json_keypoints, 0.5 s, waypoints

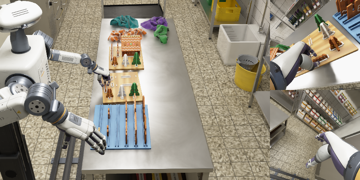R 366 -507 1430, 0 0 -100, 100 0 0, 96, tips 15 -12 123, 21 106 124, 4 106 125, -13 107 122, -28 104 102. L 345 572 903, 6 -1 -100, -98 -17 -6, 10, tips 15 -28 124, 15 -65 126, 7 -43 72, -10 -40 64, -22 -40 58. Base. Camera 511 -1254 2189, 1 81 -59, 100 -1 1
{"right": {"points": [365.7, -506.8, 1549.6, 307.7, -506.8, 1429.6, 423.7, -506.8, 1429.6], "thumb": [14.9, -12.0, 123.1], "index": [21.1, 105.7, 124.2], "middle": [3.9, 106.3, 125.3], "ring": [-12.6, 106.7, 121.6], "little": [-28.1, 104.4, 102.2]}, "left": {"points": [337.4, 573.2, 1022.9, 330.1, 569.8, 902.2, 360.0, 574.9, 904.1], "thumb": [15.0, -28.5, 124.5], "index": [15.5, -65.2, 125.8], "middle": [6.5, -42.5, 72.0], "ring": [-10.1, -40.1, 63.8], "little": [-21.9, -39.6, 58.1]}, "base": [0.0, 0.0, 0.000]}

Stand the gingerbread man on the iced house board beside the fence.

{"right": {"points": [365.4, -507.0, 1549.7, 307.4, -507.0, 1429.7, 423.4, -507.0, 1429.7]}, "left": {"points": [341.0, 509.2, 1094.8, 333.1, 505.7, 974.2, 362.8, 510.3, 975.9], "thumb": [14.6, -28.5, 124.5], "index": [15.3, -64.8, 125.8], "middle": [6.5, -43.5, 73.7], "ring": [-10.1, -40.1, 65.8], "little": [-20.9, -39.6, 59.1]}}
